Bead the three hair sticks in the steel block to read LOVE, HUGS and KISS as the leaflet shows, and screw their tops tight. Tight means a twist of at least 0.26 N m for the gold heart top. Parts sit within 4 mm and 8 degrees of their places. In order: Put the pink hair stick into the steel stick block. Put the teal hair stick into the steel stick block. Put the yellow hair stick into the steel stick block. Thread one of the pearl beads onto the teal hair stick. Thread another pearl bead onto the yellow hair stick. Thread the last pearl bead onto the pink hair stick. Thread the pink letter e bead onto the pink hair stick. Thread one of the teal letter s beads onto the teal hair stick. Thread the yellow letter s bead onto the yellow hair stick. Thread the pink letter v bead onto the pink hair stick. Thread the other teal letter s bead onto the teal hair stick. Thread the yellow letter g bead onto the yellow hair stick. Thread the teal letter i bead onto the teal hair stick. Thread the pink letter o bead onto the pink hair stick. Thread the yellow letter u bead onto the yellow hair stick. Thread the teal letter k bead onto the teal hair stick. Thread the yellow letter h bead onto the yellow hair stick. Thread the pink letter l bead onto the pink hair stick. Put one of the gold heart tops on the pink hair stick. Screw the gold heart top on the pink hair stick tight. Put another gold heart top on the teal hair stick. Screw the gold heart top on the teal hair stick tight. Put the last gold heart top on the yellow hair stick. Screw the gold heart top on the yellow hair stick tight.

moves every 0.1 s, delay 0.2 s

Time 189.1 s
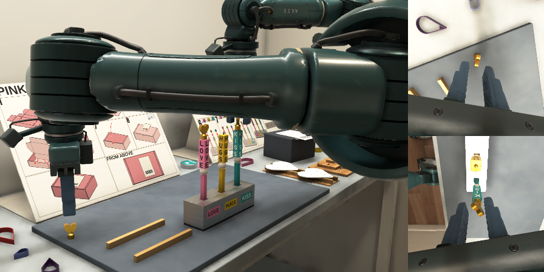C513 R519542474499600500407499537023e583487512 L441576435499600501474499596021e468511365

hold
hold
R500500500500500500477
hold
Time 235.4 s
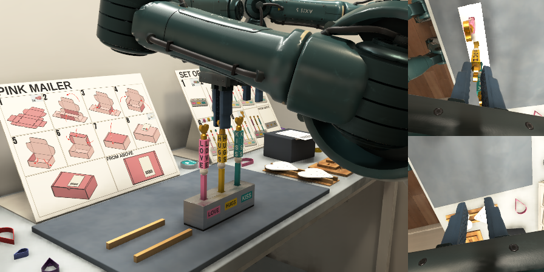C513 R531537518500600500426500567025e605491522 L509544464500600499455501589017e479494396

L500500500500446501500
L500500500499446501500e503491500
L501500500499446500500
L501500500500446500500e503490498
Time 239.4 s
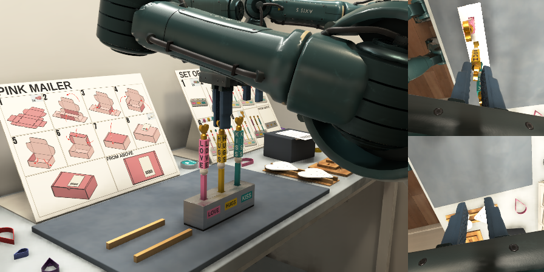C513 R531537518500600500426500567025e605491522 L509544464499600499457500590015e479494396

L500500500500456500500e501492497
L500500500500448500500
L500500500500446500500
L500500500499446500500e503491499
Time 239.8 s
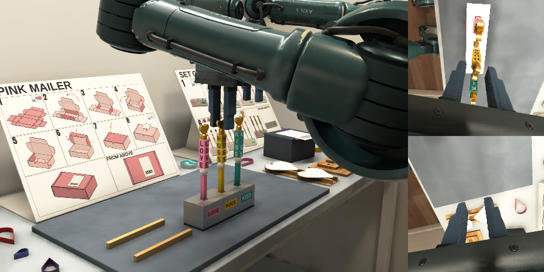C513 R531537518500600500426500567025e605491522 L509544464500600499428500570028e479492395

L500500500499446500500
L501500500500446500500
L500500499500446501500e503489498
L500500500499446500500
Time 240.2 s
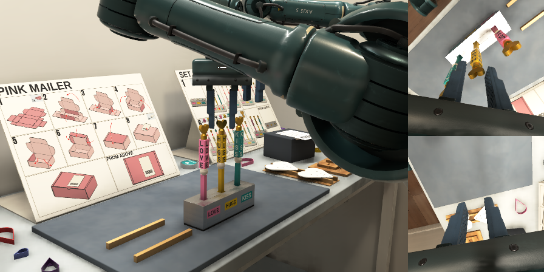C513 R531537518500600500426500567025e605491521 L509544464500600499400500494028e480489395

L500500500499446500500
L500500500500446500500e505488499
L500499500500446501500
L500500500500446500500
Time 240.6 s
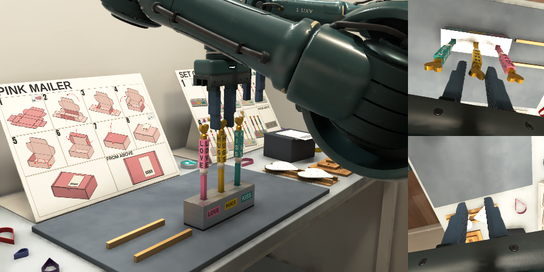C513 R531537518500600500426500567025e605491522 L509544464500600499437499423028e481485394

L500500500500448500495e506489499
L500500500499458500500
L500500500500470500477
L500500500500483500500
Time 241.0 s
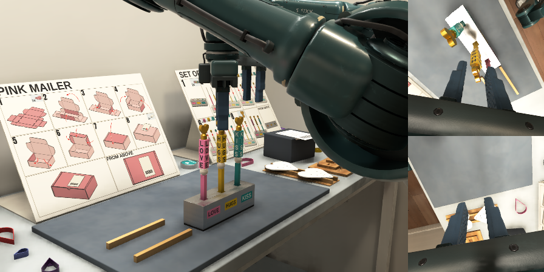C513 R531537518500600500426500567025e605491522 L509544464500600500513500401023e484479394

L500500500500496500500
L500500500500520500500
L500500500500543500500e495508501
L500500500500552500500
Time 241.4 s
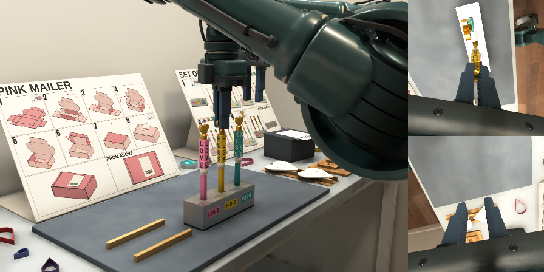C513 R531537518500600500426500567025e605491521 L509544464500600500541500409006e485478394

L500500500501554499500e494511500
L500500500501554499500
L500500500500554500500
L500500500500554500500e496510501
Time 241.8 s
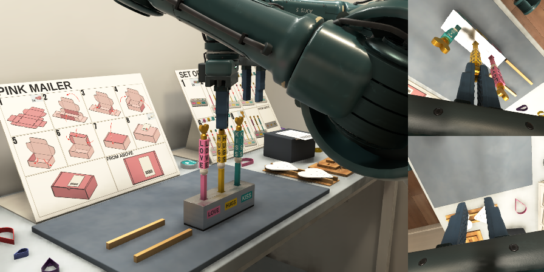C513 R531537518500600500426500567025e605491522 L509544464499600499480499402006e482482394

L500500500500554499500
L500500500500554499500e497509501
L500500500500554499500
L501500500500554499500e498507501
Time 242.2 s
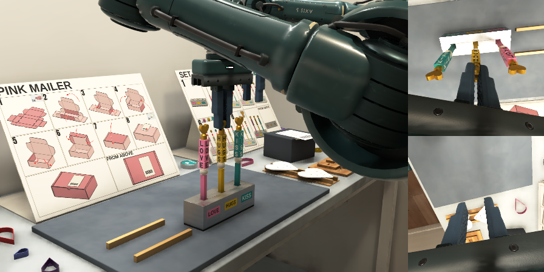C513 R531537518500600500426500567025e605491522 L509544464499600499409499458006e480487395

L500500500500554499500
L501500500500554499500
L500500500500553499500e498508501
L500500500501544500500
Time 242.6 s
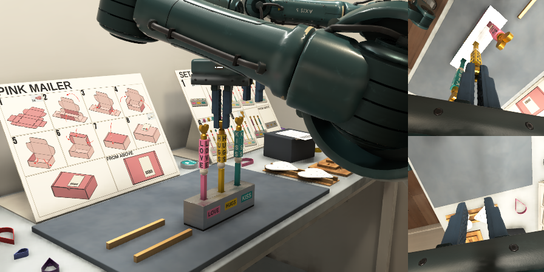C513 R531537518500600500426500567025e605491522 L509544464499600499408500539006e479491395

L501500500501533500514
L500500500500518500509
L500500500500506500500
hold
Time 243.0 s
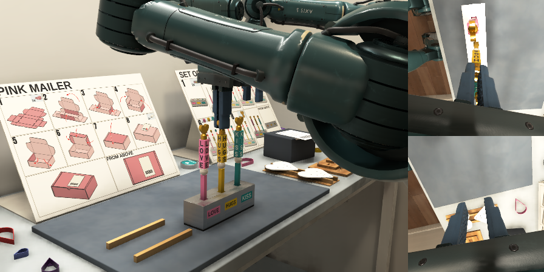C513 R531537518500600500426500567025e605491521 L509544464499600500452500588010e478494395

L500500500500496500513
L500500500500477500500
L500500500499456500500e502492499
L500500500499447500500
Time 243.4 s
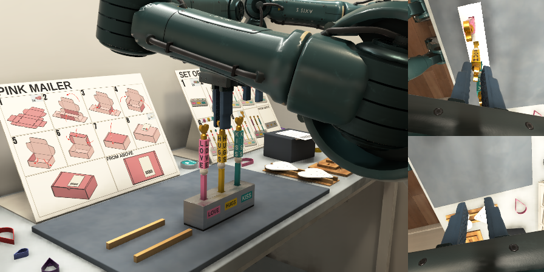C513 R531537518500600500426500567025e605491522 L509544464499600500455500589019e478494395

L500500500500446500500
L500500500500446500500e502491498
L500500500499446501500
L500500500499446501500
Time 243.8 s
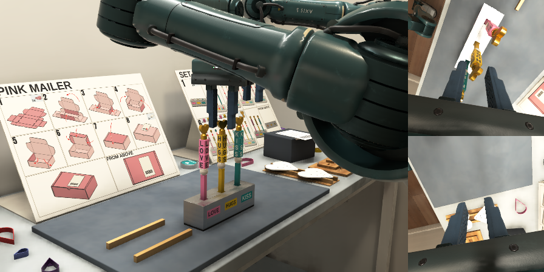C513 R531537518500600500426500567025e605491522 L509544464500600499406500535028e479491395

L500500500500446500500e503490498
L500500500500446500500
L500500500500446500500
L500500500500446500500e504488498
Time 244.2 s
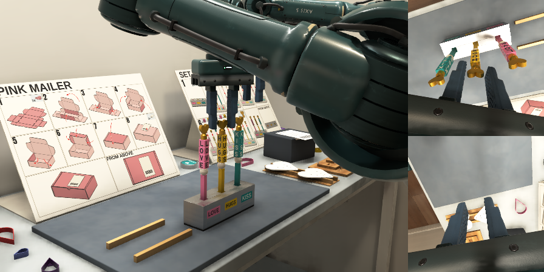C513 R531537518500600500426500567025e605491522 L509544464500600499411499454028e480487395

L500500500499446500500
L500500500499446500500
L500500500500448501495e506488499
L500499500500458501500
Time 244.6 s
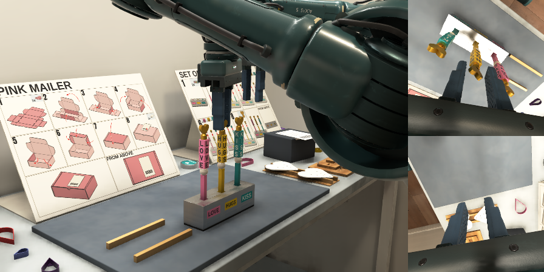C513 R531537518500600500426500567025e605491522 L509544464500600499474499404028e482482394

L500499500500471500477
L500500500500483500500
L500500500500491500500
hold
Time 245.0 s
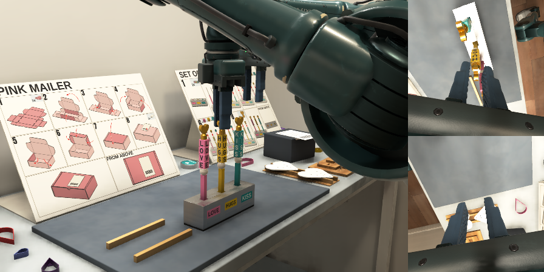C513 R531537518500600500426500567025e605491522 L509544464499600499532500405019e484478394

L500501500
hold
hold
L500501500500523500500
L500501500500546500500e495509500
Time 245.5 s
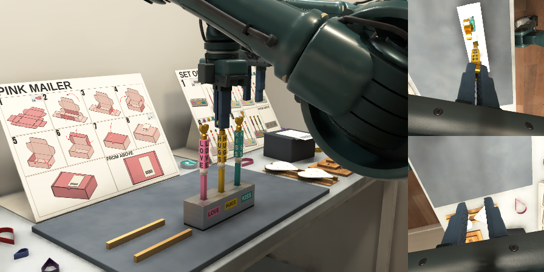C513 R531537518500600500426500567025e605491522 L509544464500600500544500410005e484478394

L500501500500554499500
L500501500500555499500e495511500
L500501500501554499500
L500501500501554499500
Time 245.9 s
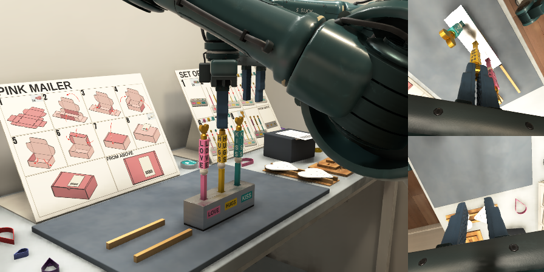C513 R531537518500600500426500567025e605491522 L509544464499600499490499401005e483481394

L500501500500554499500e496509501
L500501500500554499500
L501501500500554499500
L500501500500554499500e497510501
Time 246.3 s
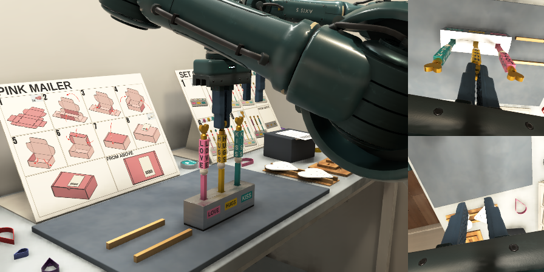C513 R531537518500600500426500567025e605491521 L509544464499600499426499432005e481486394

L500501500500554499500
L500501499500554499500
L500501499500554499500e497508500
L500501500500553499500
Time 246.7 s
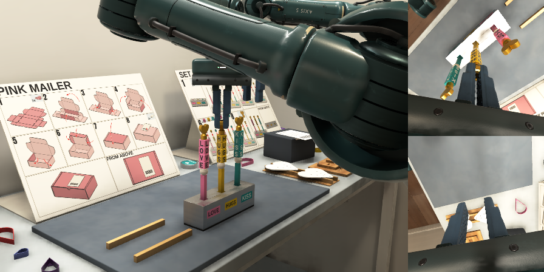C513 R531537518500600500426500567025e605491521 L509544464499600499402499519005e479490395

L501501500500545500500
L501501500500533500514
L500500499500518499510
hold
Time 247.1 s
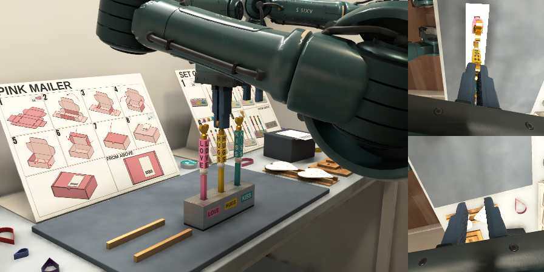C513 R531537518500600500426500567025e605491522 L509544464499600500443500582005e478494395

L500500500
L500500501500496500514
L500500501499477501500e502493500
L500500500499456501500
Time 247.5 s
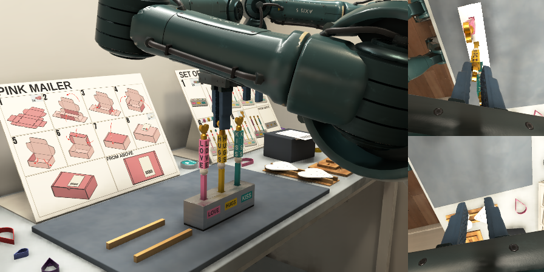C513 R531537518500600500426500567025e605491522 L509544464500600500456500590015e478495395

L500500500500448500500
L500500500500446500500e502491498
L500500500499446500500
L500499500499446501500
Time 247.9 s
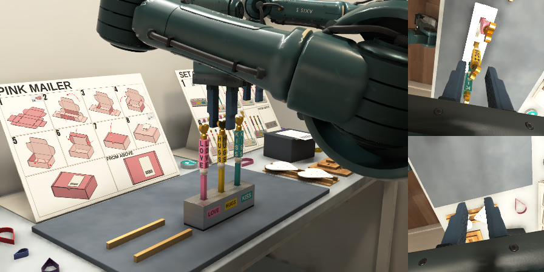C513 R531537518500600500426500567025e605491522 L509544464500600499416500554029e479493395

L500500500500446501500e503490498
L500500500500446500500
L500500500500446500500
L500500500500446500500e504488499
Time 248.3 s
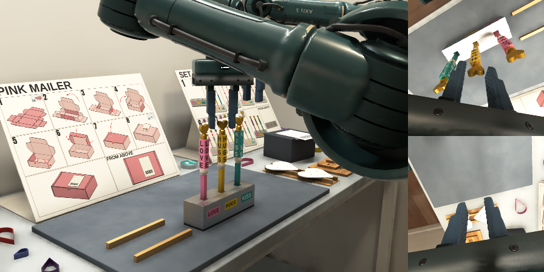C513 R531537518500600500426500567025e605491522 L509544464499600499403499474029e480488395

L500500500499446500500
L500500499499446500500
L500500500500446501500e506488498
L500500500500448501494
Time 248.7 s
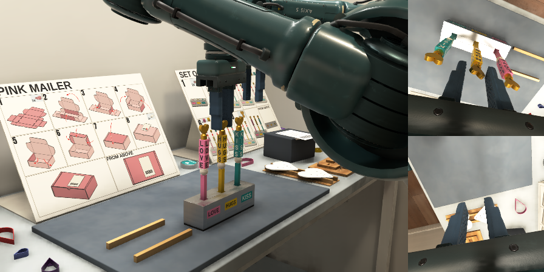C513 R531537518500600500426500567025e605491522 L509544464500600499454499411029e482484394

L501500500500458500500
L500500500500471500474
L500500500500483500500
L500500500500495500500
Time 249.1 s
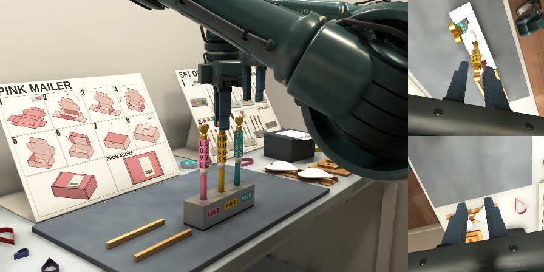C513 R531537518500600500426500567025e605491521 L509544464499600499527500404023e484479394

L500500500500520500500e499501500
L500500500500543500500
L500500500500552499500
L500500500500554499500e494512501
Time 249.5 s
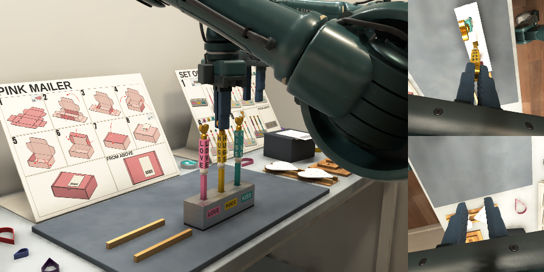C513 R531537518500600500426500567025e605491521 L509544464499600499529500404006e484479394

L500500500501554499500
L500500500501554500500e496509500
L500500500500554500500
L501500500500554499500
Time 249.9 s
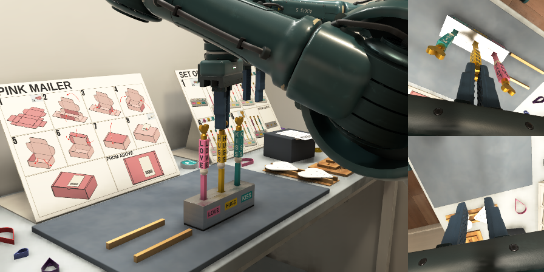C513 R531537518500600500426500567025e605491522 L509544464500600499451499413006e481484394

L500500500500554499500e497509501
L500500500500554499500
L501500500500554499500
L500500500500554499500e498508502
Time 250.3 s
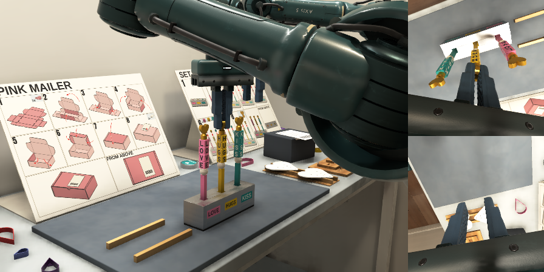C513 R531537518500600500426500567025e605491522 L509544464499600499403499478006e480488395

L500500500500554499500
L500500500501553500500
L500500500501544500500e499505501
L500500500500533500514
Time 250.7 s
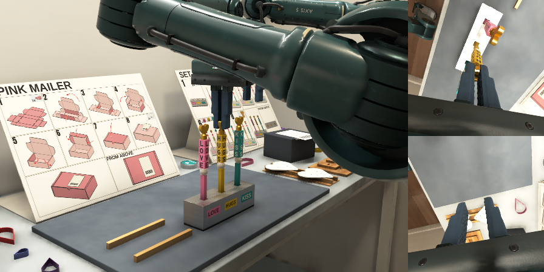C513 R531537518500600500426500567025e605491522 L509544464500600499418500557006e479493395

L500500500500518500509
L500500500500506500500
hold
L501500500500496500513
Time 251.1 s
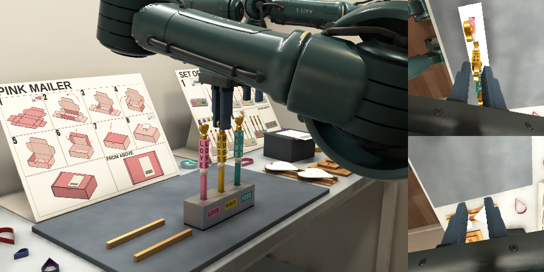C513 R531537518500600500426500567025e605491522 L509544464499600499456500590019e478494396

L501500500500477500500
L500500500500456500500e501493498
L500500500500447500500
L500500500500446500500
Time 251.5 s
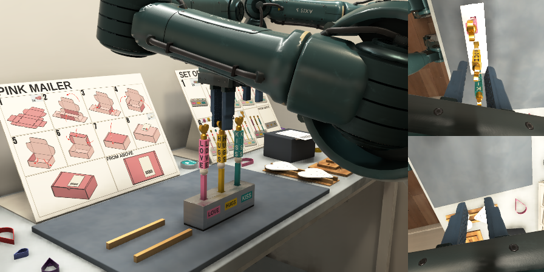C513 R531537518500600500426500567025e605491522 L509544464499600499443500582028e478494396

L500500500499446500500e503490499
L500500500499446500500
L500500500500446501500
L500500500500446501500e503490498
